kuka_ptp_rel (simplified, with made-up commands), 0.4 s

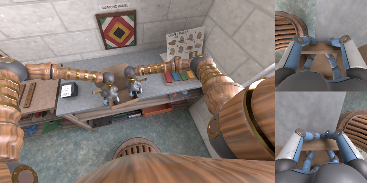R joints 35 67 -112 102 60 -81 -67, 581 -100 850, 1 -10 -99, -79 61 -7, 12, tips 0 -18 172, 13 -5 171, -2 13 170, -13 3 169. L joints 27 83 -126 105 71 -67 -44, 555 116 853, -2 15 -99, 63 77 11, 53, tips 0 35 179, 34 0 179, 0 -38 179, -34 -1 179. Torso joints 465. Base. Camera 103 -15 1693, 49 -11 -86, -22 -97 0

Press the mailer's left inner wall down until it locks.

R: GRIP(0.0)
R: SET_thumb({thumb_x 0.0, thumb_y -0.8, thumb_z 0.9})
R: SET_index({index_x 1.1, index_y 0.8, index_z 1.1})
R: SET_ring({ring_x 1.0, ring_y -0.1, ring_z -0.1})
L: PTP_REL {A1 0.90, A2 -0.06, A3 -0.18, A4 0.53, A5 -0.79, A6 0.64, A7 -0.01}
L: GRIP(33.1)
L: SET_thumb({thumb_x 0.0, thumb_y -8.9, thumb_z -4.1})
L: SET_index({index_x -12.9, index_y 0.1, index_z -5.2})
L: SET_middle({middle_x -0.2, middle_y 14.4, middle_z -6.0})
L: SET_ring({ring_x 13.4, ring_y 0.3, ring_z -6.0})
